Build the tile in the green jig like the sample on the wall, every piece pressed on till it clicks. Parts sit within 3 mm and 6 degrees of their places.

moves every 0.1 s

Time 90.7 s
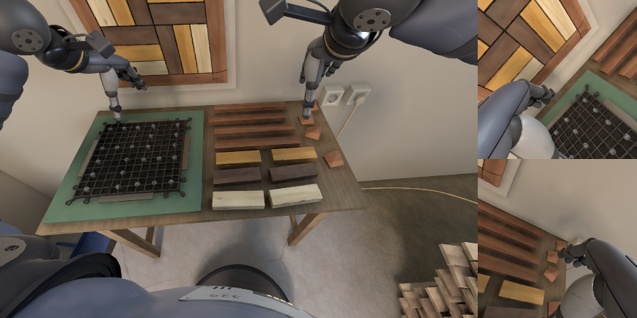C554 R535560336500600500519500598096t515488623i521606624m504606625r487607622l472604602e606526286 L434572349500600500481500402096t515512623i521394624m504394625r488393622l472396602e375570287 E510554

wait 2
Li501500500r500511501l500502501
Li502500500m501500500r500542494l502524507
Li502500500m502500500r502563467l506554496
Lr503550448l507560468
Ll505537455
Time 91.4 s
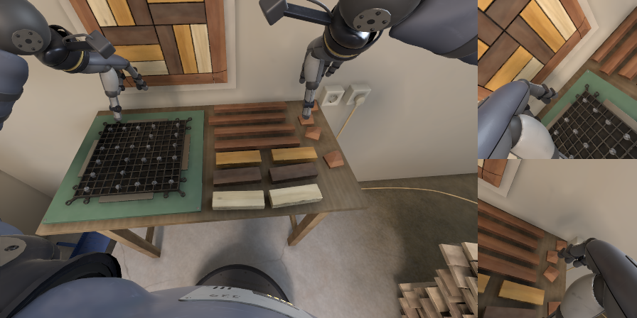C554 R535560336500600500519500598096t515488623i521606624m504606625r487607622l472604602e606526286 L434572349500600500481500402096t515512623i523394624m506394625r489457590l477451597e375570287 E510554

Ll501511465
Ll500500486
Lt500499500i501502501m500501500r500499495l500499494
R507500496 L498502496500502500500t500491501i501512501m500509500
R517501490 L494505489500506500500t500489501i500514501m500512500
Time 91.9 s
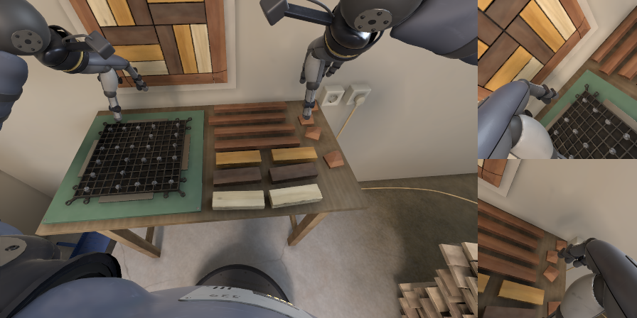C554 R536560335500600500519500598096t515488623i521606624m504606625r487607622l472604602e607527285 L434573348500600500480500402096t515509624i524399626m506397625r490460567l479461560e375569285 E510554

R527501484 L491507482500509500500t500486501i500511500m500512500e486497472
R533501479 L490507477500511500500t500488500i500510500m500512500e492512473
R537501478 L489509476500513500500t500488500i500509500m500512500
R541502477 L487512474500514500500t500494500i500504500m500505500
R544502475 L485513474500514500500t500496500i500503500m500504500
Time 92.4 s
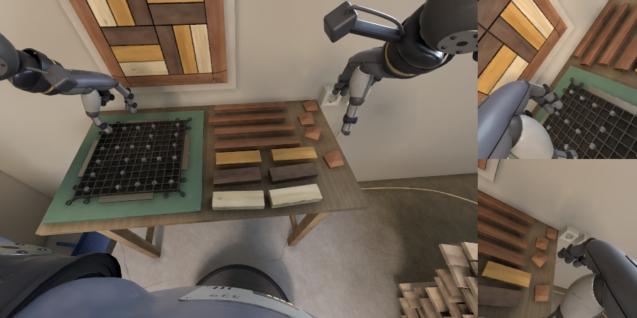C554 R554561324500600500519500598096t515488623i521606624m504606625r487607622l472604602e622531270 L428578337500600500459501409060t515491624i524416626m506415625r490460566l479461560e371578271 E510554

R546502473 L488509479500511500500t500491500i500504500m500504500r500500499l500500499
R546502472 L492505486499508501500t499500500i500500499m500501500r499500500l501500500
R546502473 L496502493499504501500t500490499i500505499m500505499r500500499l500500499
R546502474 L499501498t500503500i500499500m501500500r500500501l500500501
R546502474
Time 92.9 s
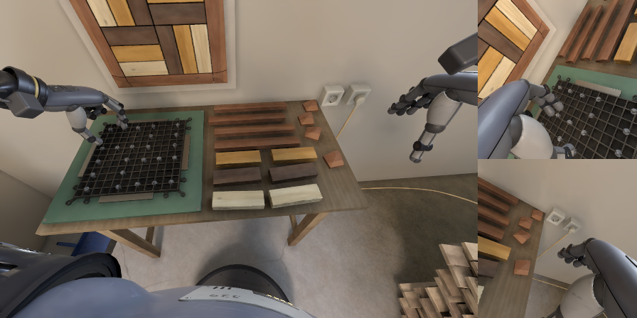C554 R578562310500600500519500598096t515488623i521606624m504606625r487607622l472604602e636539240 L424581330500600500448500414048t515483624i524420625m506420625r490460566l479461559e374587267 E510554

R546502474 L500500500
R545502474 Lm500499500
R542502475 Lr500500499l500500499
R533501481
R522500488
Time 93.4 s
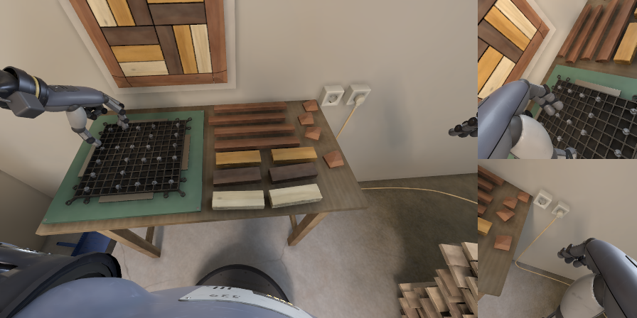C554 R600563297500600500519500598096t515488623i521606624m504606625r487607622l472604602e636547210 L424581330500600500448500414056t515488624i524418625m507418625r490460566l478461559e374587267 E510554

R510500495
hold
R500500500
hold
B500500499
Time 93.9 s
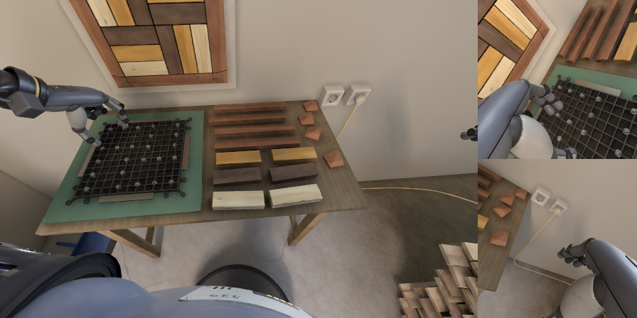C554 R603563295500600500519500598096t515488623i521606624m504606625r487607622l472604602e636547207 L424581330500600500448500414056t515488624i524418625m507418625r490460566l478461559e374587267 E510554

B500500494
B500500485
B500500473
L501500500 B500500462
R501500499 B500500453
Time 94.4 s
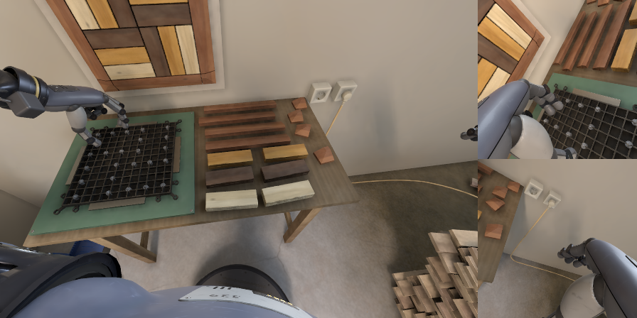C554 R603563295500600500519500598096t515488623i521606624m504606625r487607622l472604602e636547207 L424581330500600500448500414056t515488624i524418625m507418625r490460566l478461559e374587267 E510554

B500500445
R501500499 L501500500 B500500438
B500500432
L501499500 B500500427
B500500423
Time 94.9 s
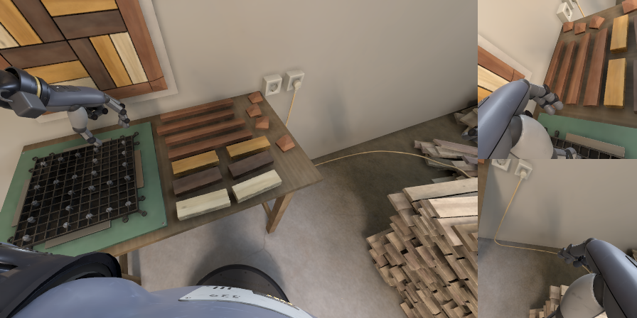C554 R604563295500600500519500598096t515488623i521606624m504606625r487607622l472604602e636547206 L424581330500600500448500414056t515488624i524418625m507418625r490460566l478461559e374587267 E510554

R500500499 B500500420
L500500500 B500500419
B500500419
B500500421
B500500424
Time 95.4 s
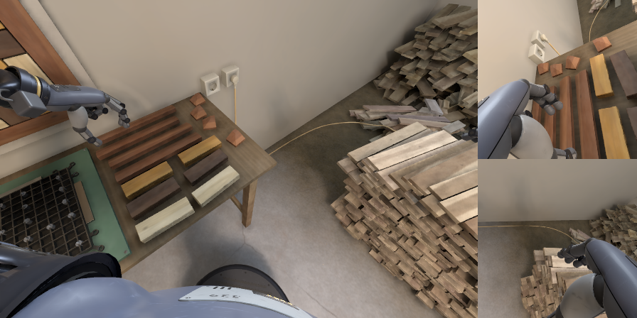C554 R604563294500600500519500598096t515488623i521606624m504606625r487607622l472604602e635548206 L425581331500600500448500414056t515488624i524418625m507418625r490460566l478461559e374587267 E510554

B500500429
B500500435
B500500443
R499500501 L499500500 B500500451
B500500460
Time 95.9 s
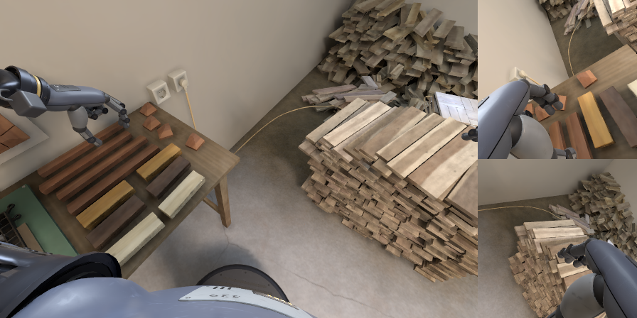C554 R603563295500600500519500598096t515488623i521606624m504606625r487607622l472604602e635547206 L424580331500600500448500414056t515488624i524418625m507418625r490460566l478461559e374587267 E510554

B500500469
B500500479
L499500499 B500500490
R499500501 B506500498
B518500501
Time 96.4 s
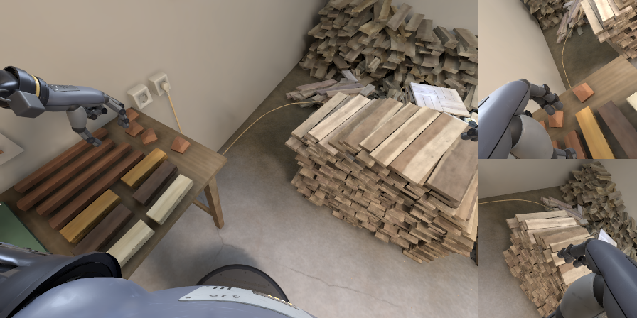C554 R603563295500600500519500598096t515488623i521606624m504606625r487607622l472604602e636547208 L424580331500600500448500414056t515488624i524418625m507418625r490460566l478461559e374587268 E510554

B533500501
B546500500
L501502505 B554500500
B556500500
B552500500
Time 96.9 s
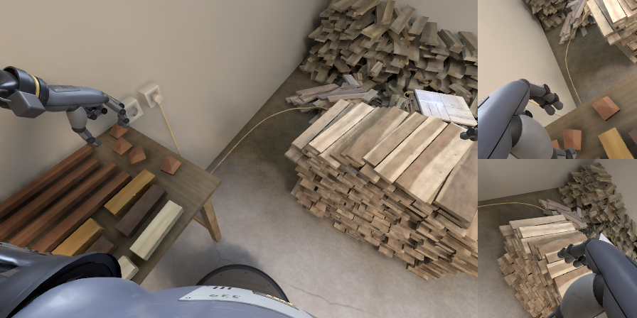C554 R603563295500600500519500598096t515488623i521606624m504606625r487607622l472604602e635547206 L424581330500600500448500414056t515488624i524418625m507418625r490460566l478461559e374587266 E510554

B543500499
B529500499
B513500500
B502500505
B498500514
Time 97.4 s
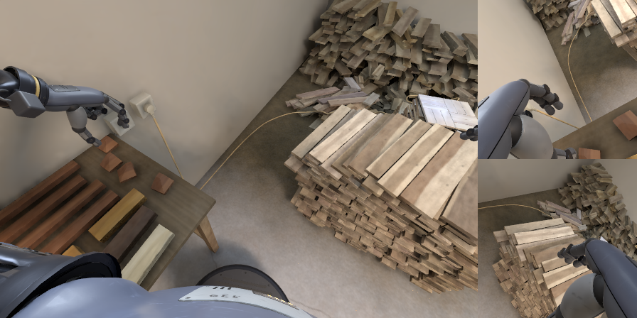C554 R603563295500600500519500598096t515488623i521606624m504606625r487607622l472604602e635547206 L424581330500600500448500414056t515488624i524418625m507418625r490460566l478461559e374587266 E510554

B499500526
R499500503 L499501501 B500500537
B501500546
B500500554
B500500562
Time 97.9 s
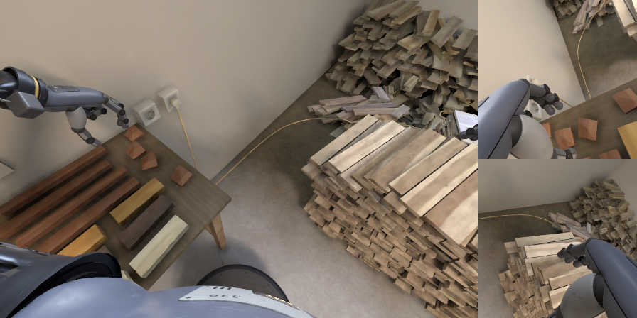C554 R603563295500600500519500598096t515488623i521606624m504606625r487607622l472604602e635547207 L424581330500600500448500414056t515488624i524418625m507418625r490460566l478461559e374587266 E510554

L499499498 B500500569
R499500500 B500500574
L499501501 B500500577
B500500579
R500500500 B500500580
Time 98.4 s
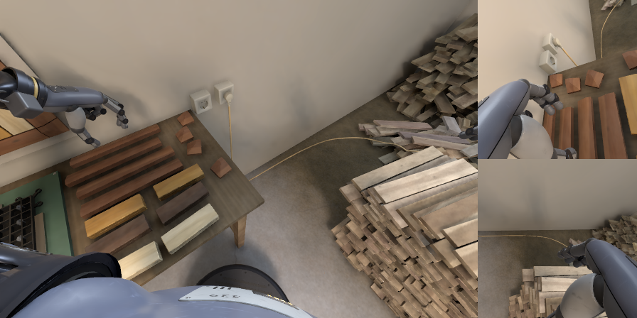C554 R603563295500600500519500598096t515488623i521606624m504606625r487607622l472604602e636547207 L424581330500600500448500414056t515488624i524418625m507418625r490460566l478461559e374588266 E510554

B500500580
R500500500 B500500577
B500500573
B500500567
B500500561
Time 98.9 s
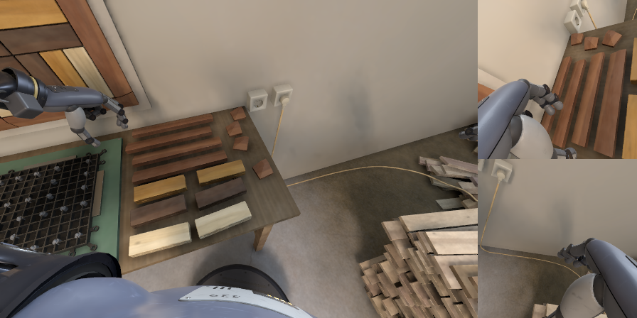C554 R603563295500600500519500598096t515488623i521606624m504606625r487607622l472604602e636547207 L424581330500600500448500414056t515488624i524418625m507418625r490460566l478461559e374588266 E510554

B500500553
R501500499 L501499500 B500500544
B500500533
L501500500 B500500523
R501500499 L501500500 B500500512
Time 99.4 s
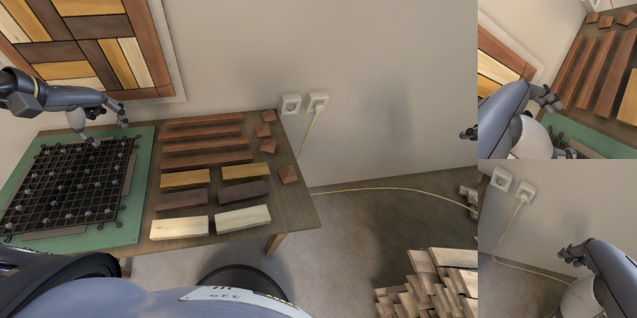C554 R603563295500600500519500598096t515488623i521606624m504606625r487607622l472604602e636547207 L424581330500600500448500414056t515488624i524418625m507418625r490460566l478461559e374588267 E510554

L502500500
hold
hold
hold
hold
hold
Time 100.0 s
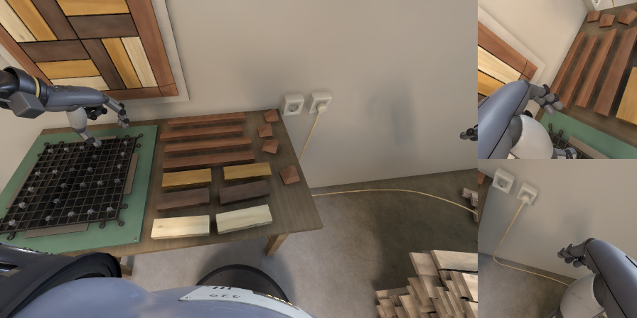C554 R603563295500600500519500598096t515488623i521606624m504606625r487607622l472604602e636547207 L424581330500600500448500414056t515488624i524418625m507418625r490460566l478461559e374587267 E510554

R500496500e500496500 L500496500e500496500
R500489500e500489500 L500489500e500489500
R500482500e500482500 L500482500e500482500
R500476500e500479501 L500476500e499477501
R500473500e501477503 L500473500e498474502
